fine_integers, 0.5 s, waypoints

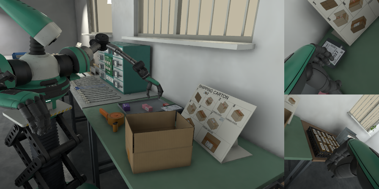R 490 -271 325, 38 18 -91, 82 39 42, 0, tips 13 43 123, 22 50 125, 3 50 126, -13 51 122, -27 53 109. L 396 532 167, 3 -8 -100, -83 -56 2, 53, tips 15 -13 125, 21 -81 125, 4 -80 125, -13 -81 122, -27 -84 110. Base. Camera 957 -528 574, -50 81 -31, 85 53 1
48957,-27115,32496,15290,24175,5374,0,1278,4282,12332,2236,4980,12527,321,5042,12552,-1270,5064,12181,-2746,5319,10927,39587,53225,16697,27234,-14497,1045,5267,1505,-1284,12476,2120,-8063,12540,424,-8039,12507,-1268,-8113,12170,-2721,-8384,10961,0,0,0

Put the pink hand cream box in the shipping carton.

48954,-27119,32504,15292,24171,5368,0,1371,4412,12249,2193,4763,12450,349,4864,12460,-1208,5068,12111,-2739,5316,10928,28675,65024,11918,29924,-7009,1498,5245,1496,-1314,12474,2117,-8112,12539,423,-8026,12506,-1264,-8149,12168,-2719,-8329,10964,-8,3,0
